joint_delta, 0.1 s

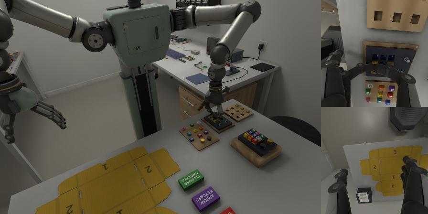R joints -8 126 -1 105 -70 31 23, 420 -525 263, 0 0 -100, 0 100 0, 126, tips 0 -75 145, 23 74 147, 0 74 147, -23 74 147. L joints 97 38 -118 115 -66 -5 -15, 447 182 27, 0 -1 -100, 100 1 0, 0, tips 0 10 129, 23 -79 145, 0 -8 131, -23 -85 143. Torso joints 716. Base. Camera 998 -339 603, -76 33 -56, 46 88 -10

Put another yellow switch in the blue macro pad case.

L500499500500500500501501t500501500i500500500m500499500r500498499 B500500500
